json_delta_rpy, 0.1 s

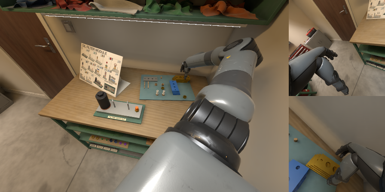R 354 -828 76, 1 1 -100, 66 -75 0, 80, tips 17 -2 124, 28 95 125, 6 95 124, -13 41 67. L 542 272 254, 0 0 -100, -100 0 0, 96, tips 17 13 122, 29 -106 123, 6 -107 125, -18 -107 121. Base. Head -48 48. Camera 103 -60 623, 45 -50 -74, -74 -67 0

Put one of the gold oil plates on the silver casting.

{"right": {"position": {"x": -0.7, "y": -0.2, "z": -1.2}, "grip": 0.83}}
